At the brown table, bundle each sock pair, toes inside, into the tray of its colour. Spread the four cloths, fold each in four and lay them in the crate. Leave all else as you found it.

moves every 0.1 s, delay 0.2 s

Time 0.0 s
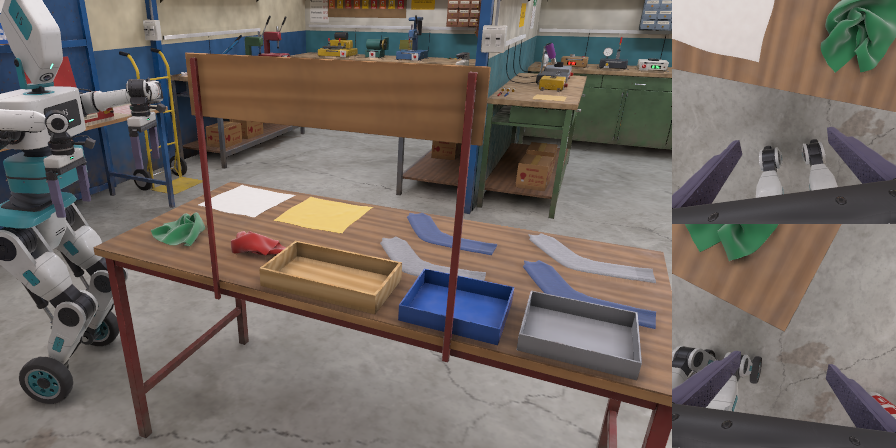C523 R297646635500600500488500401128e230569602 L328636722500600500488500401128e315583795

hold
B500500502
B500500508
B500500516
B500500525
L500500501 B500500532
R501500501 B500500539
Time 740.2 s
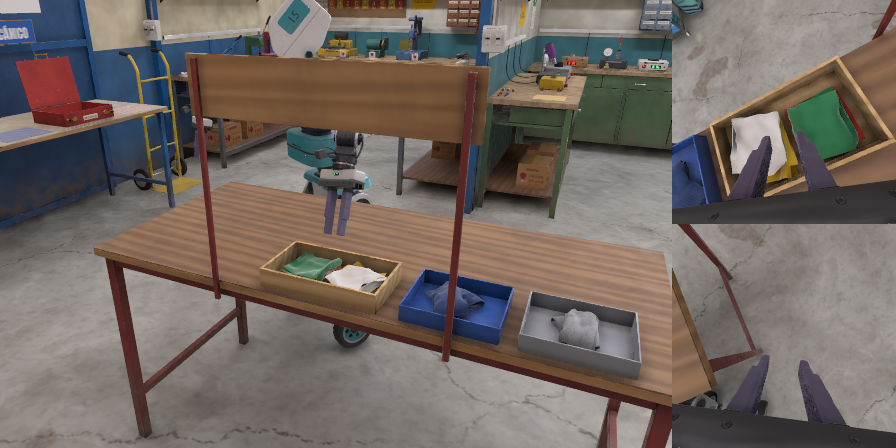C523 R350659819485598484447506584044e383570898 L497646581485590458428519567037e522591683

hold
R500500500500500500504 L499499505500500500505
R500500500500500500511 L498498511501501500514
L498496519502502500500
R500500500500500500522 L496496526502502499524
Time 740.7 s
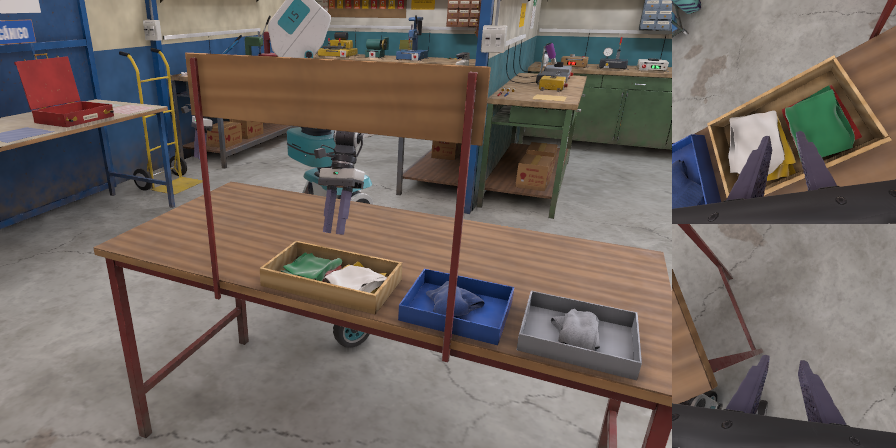C523 R350659819485598484447506584044e383570898 L496645583485590459428518567037e523590683

L494494531503502499500
R500500500500500500510 L493494534504502500511
L493494536504502500500
R500500500500500500510 L494494536504503500511
L494493536504503500500
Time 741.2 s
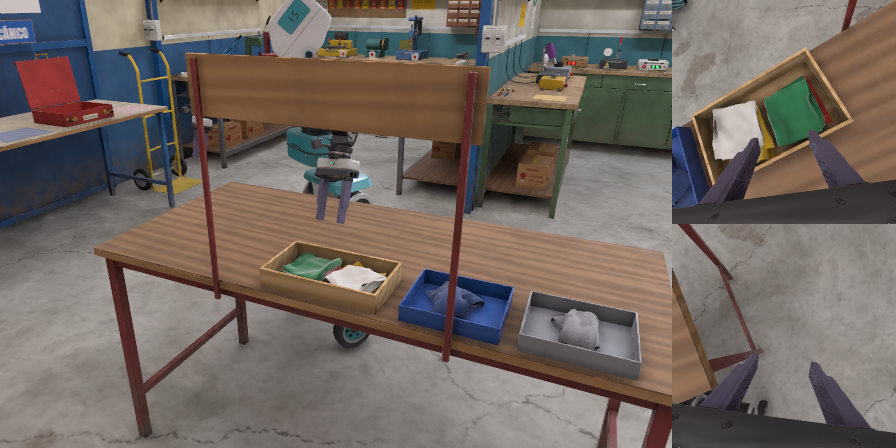C523 R350659819485598484447506584076e383570898 L494642599485592464431516570072e539592687

R500500500500500500510 L493493537504503499511
L493494537505503499500
R500500500500500500511 L493494536505502500511
L493494536505502500500
R500500500500500500510e500500501 L493493536505503499511e506507504
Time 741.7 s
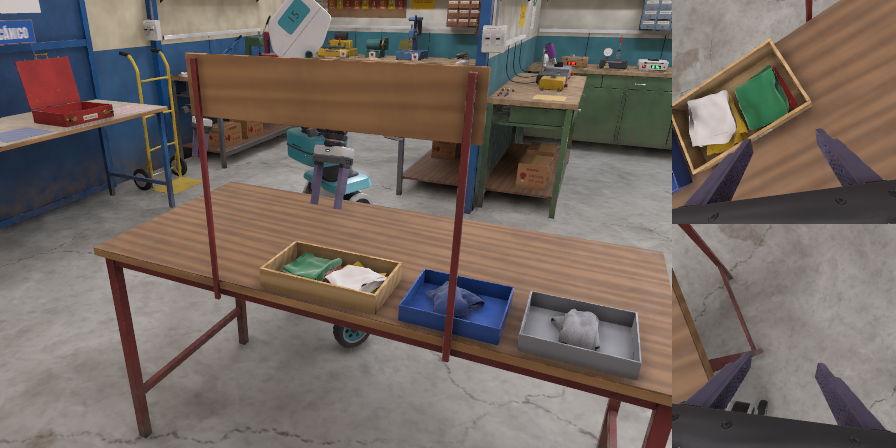C523 R350659819485598484447506584106e383570898 L490639619484594470435513575104e549596692

L493493536504503499500e505507503
R500500500500500500507 L492494536504503500508
L494496533505502500500
R500500500500500500504 L495495528504502499504
L496496521503502499500
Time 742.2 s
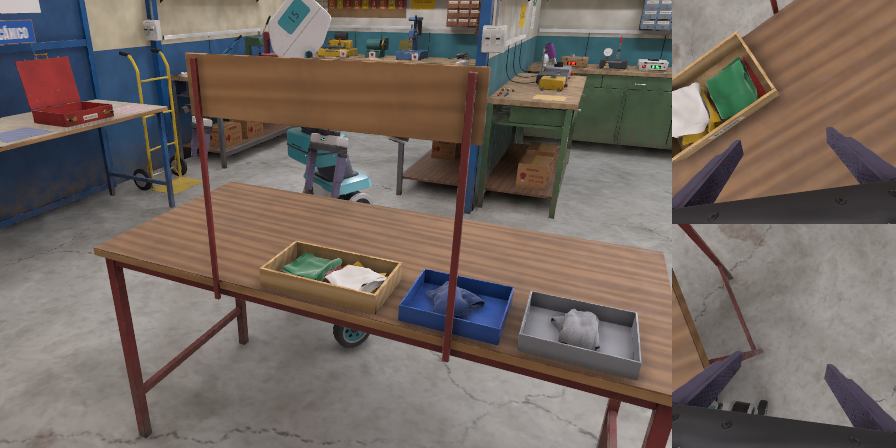C523 R350659819485598484447506584124e383570898 L487635639484596477438509578124e553599695

L497498515
L499499508502501500500
hold
hold
hold
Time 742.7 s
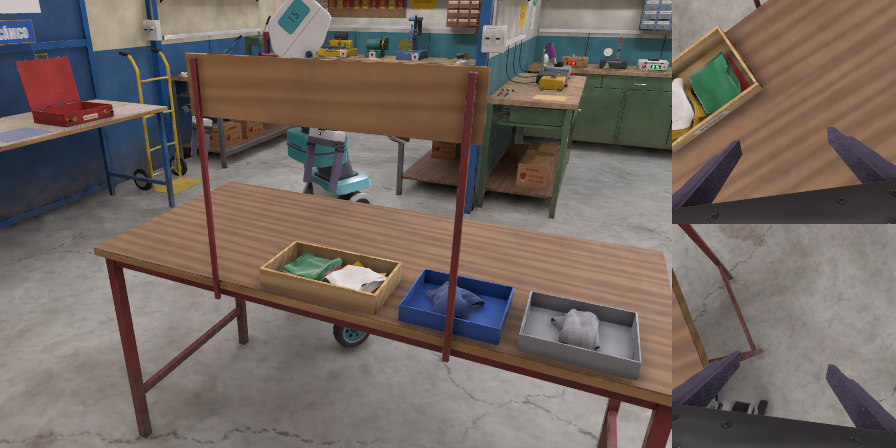C523 R350659819485598484447506584128e383570898 L486633647485597481440506580128e554599696

hold
hold
hold
hold
hold
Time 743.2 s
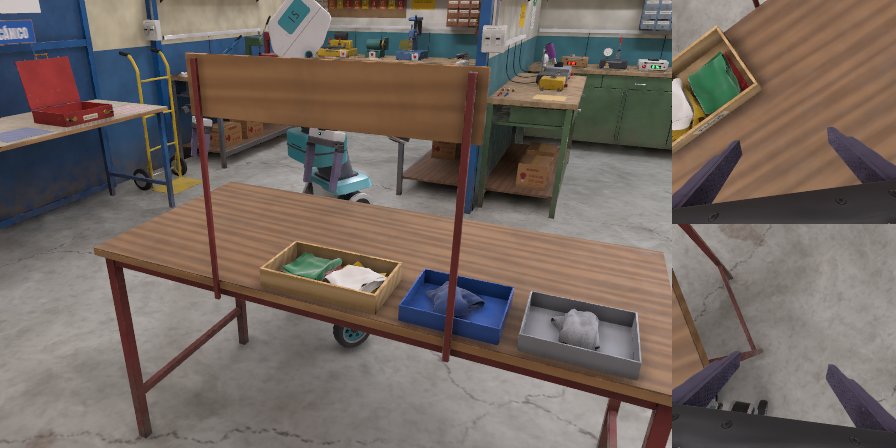C523 R350659819485598484447506584128e383570898 L486633647484597481440506580128e554599696

hold
hold
hold
hold
hold
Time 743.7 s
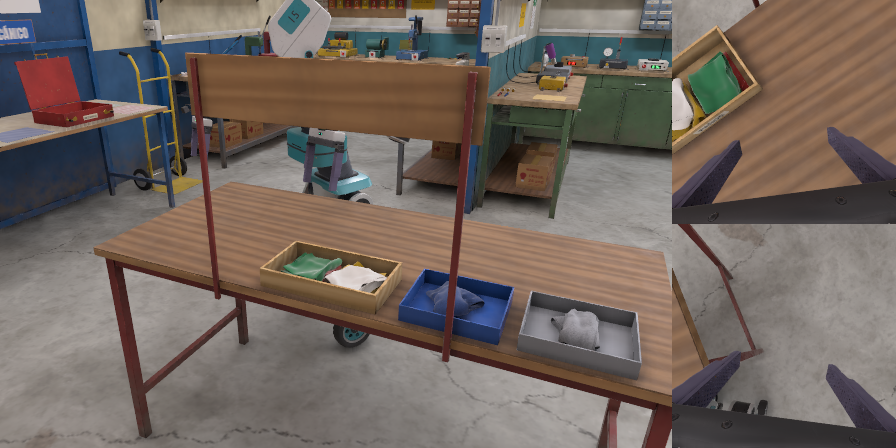C523 R350659819485598484447506584128e383570898 L486633647484597481440506580128e554599696

done
